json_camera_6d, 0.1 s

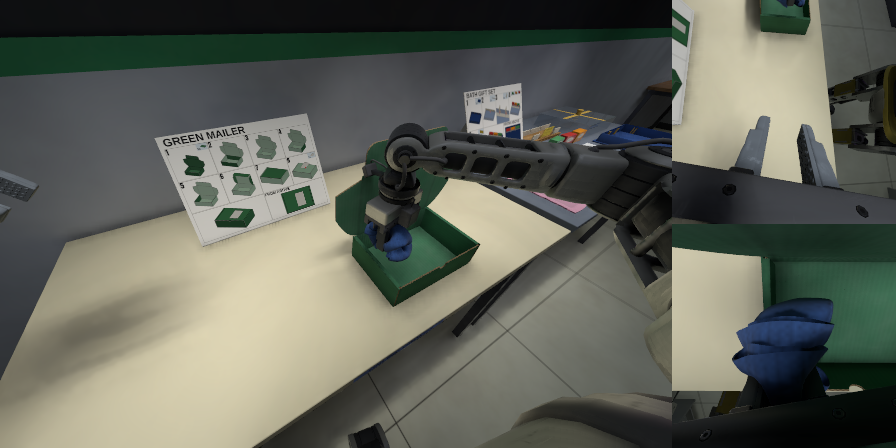R 109 38 486, -1 75 66, 74 -45 51, 21. L -316 -24 211, 59 47 66, 29 64 -71, 30. Base. Camera 1279, 0 -75 -66
{"right": {"position": [0.109, 0.038, 0.486], "rotation": [-0.675, -0.493, 0.549, 0.738, -0.446, 0.507], "gripper": 0.021}, "left": {"position": [-0.316, -0.024, 0.211], "rotation": [0.756, -0.611, -0.235, 0.292, 0.636, -0.714], "gripper": 0.030}, "base": [0.000, 0.000, 0.000]}

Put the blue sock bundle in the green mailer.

{"right": {"position": [0.157, 0.019, 0.508], "rotation": [-0.576, -0.546, 0.608, 0.817, -0.380, 0.433], "gripper": 0.019}, "left": {"position": [-0.316, -0.024, 0.211], "rotation": [0.757, -0.610, -0.235, 0.292, 0.636, -0.714], "gripper": 0.030}, "base": [0.000, 0.000, 0.000]}
